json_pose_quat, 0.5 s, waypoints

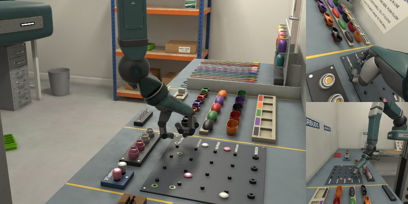R 384 376 818, 2 2 -100, 67 74 3, 12, tips 18 28 107, 18 66 108, 7 44 74. Camera 861 -394 1227, -56 77 -32, 81 59 1
{"arm": {"position": [0.384, 0.376, 0.818], "rotation": [0.007, 0.362, 0.932, 0.016], "gripper": 0.012, "thumb": [0.018, 0.028, 0.107], "index": [0.018, 0.066, 0.108], "middle": [0.007, 0.044, 0.074]}}

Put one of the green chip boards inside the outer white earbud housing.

{"arm": {"position": [0.382, 0.378, 0.798], "rotation": [0.006, 0.362, 0.932, 0.017], "gripper": 0.011, "index": [0.018, 0.065, 0.108], "middle": [0.007, 0.043, 0.073]}}
